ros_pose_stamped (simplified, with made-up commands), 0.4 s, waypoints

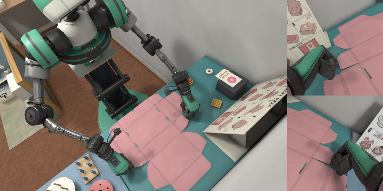R 628 -194 761, 0 23 -97, 100 0 0, 0, tips 21 44 80, 18 42 121, 6 43 74, -10 40 66, -22 39 60. L 627 186 762, 1 -23 -97, -100 -1 -1, 0, tips 21 -44 80, 18 -46 123, 6 -44 74, -10 -40 66, -22 -38 59. Camera 921 -145 1633, -53 23 -82, 60 78 -17
right_pose: {position: {x: 0.6278, y: -0.1939, z: 0.7609}, orientation: {x: -0.703, y: -0.702, z: -0.081, w: 0.081}}
right_gripper: {position: 0.0000}
right_thumb: {thumb_x: 0.0206, thumb_y: 0.0440, thumb_z: 0.0805}
right_index: {index_x: 0.0184, index_y: 0.0416, index_z: 0.1212}
right_middle: {middle_x: 0.0063, middle_y: 0.0433, middle_z: 0.0744}
right_ring: {ring_x: -0.0101, ring_y: 0.0404, ring_z: 0.0663}
right_little: {little_x: -0.0223, little_y: 0.0390, little_z: 0.0596}
left_pose: {position: {x: 0.6267, y: 0.1856, z: 0.7621}, orientation: {x: 0.706, y: -0.699, z: 0.085, w: 0.079}}
left_gripper: {position: 0.0000}
left_thumb: {thumb_x: 0.0210, thumb_y: -0.0443, thumb_z: 0.0804}
left_index: {index_x: 0.0176, index_y: -0.0458, index_z: 0.1231}
left_middle: {middle_x: 0.0063, middle_y: -0.0436, middle_z: 0.0743}
left_ring: {ring_x: -0.0100, ring_y: -0.0401, ring_z: 0.0664}
left_little: {little_x: -0.0223, little_y: -0.0383, little_z: 0.0595}

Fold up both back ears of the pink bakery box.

right_pose: {position: {x: 0.6270, y: -0.1851, z: 0.7687}, orientation: {x: -0.697, y: -0.702, z: -0.106, w: 0.104}}
right_thumb: {thumb_x: 0.0206, thumb_y: 0.0441, thumb_z: 0.0805}
right_index: {index_x: 0.0189, index_y: 0.0366, index_z: 0.1194}
right_middle: {middle_x: 0.0062, middle_y: 0.0431, middle_z: 0.0751}
right_ring: {ring_x: -0.0101, ring_y: 0.0406, ring_z: 0.0663}
right_little: {little_x: -0.0221, little_y: 0.0392, little_z: 0.0598}
left_pose: {position: {x: 0.6257, y: 0.1774, z: 0.7690}, orientation: {x: 0.703, y: -0.695, z: 0.107, w: 0.104}}
left_thumb: {thumb_x: 0.0210, thumb_y: -0.0437, thumb_z: 0.0805}
left_index: {index_x: 0.0187, index_y: -0.0406, index_z: 0.1210}
left_middle: {middle_x: 0.0063, middle_y: -0.0439, middle_z: 0.0745}
left_ring: {ring_x: -0.0098, ring_y: -0.0400, ring_z: 0.0668}
left_little: {little_x: -0.0223, little_y: -0.0383, little_z: 0.0594}
